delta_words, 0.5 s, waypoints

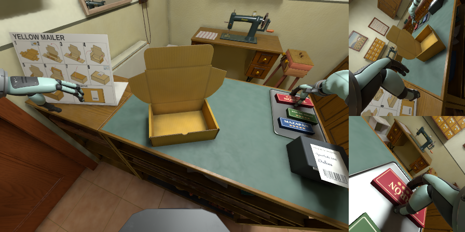R 595 434 457, 0 100 0, 26 0 97, 52, tips 13 8 105, 17 72 106, 3 72 105. L -303 258 257, 5 97 24, -82 17 -55, 52, tips 12 -7 105, 18 -71 105, 4 -72 105. Base. Head 0 40. Camera 450, 0 77 63, 100 0 0

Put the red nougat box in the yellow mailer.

R left 16 up 45 near 5 tipaway 0 close 16t500510499i500493499m500494499 L right 1 away 1 open 1t500500500i500500500m500500500 B500500500 E501500
